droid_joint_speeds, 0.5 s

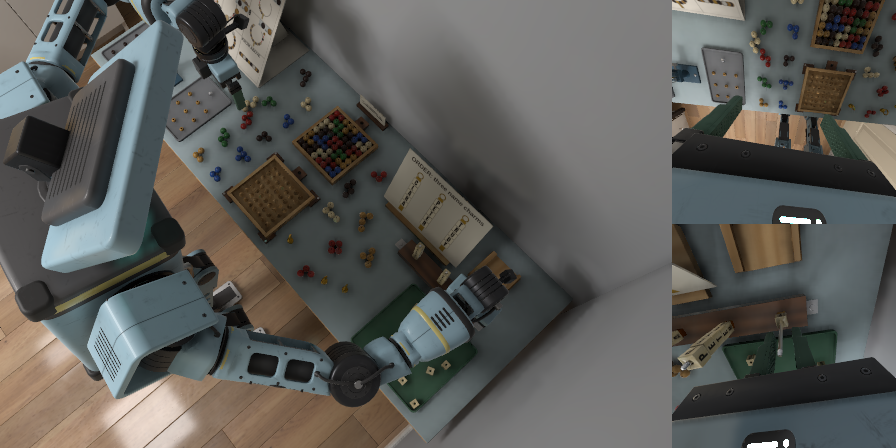R joints 68 45 -45 55 59 -89 -9, 554 -494 69, 1 -1 -100, 17 -98 1, 23. L joints 107 47 -79 122 98 -100 75, 382 193 292, 0 0 -100, 0 -100 0, 110. Torso joints 488. Base. Camera 215 -527 1310, 17 29 -94, 82 -57 -3

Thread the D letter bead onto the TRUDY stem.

[-0.45, 0.27, 0.05, 0.93, 0.11, -0.06, 0.60, 0.79, -0.01, 0.00, -0.01, -0.01, -0.01, 0.00, -0.01, 0.00, 0.002, 0.000, 0.000, 0.000]
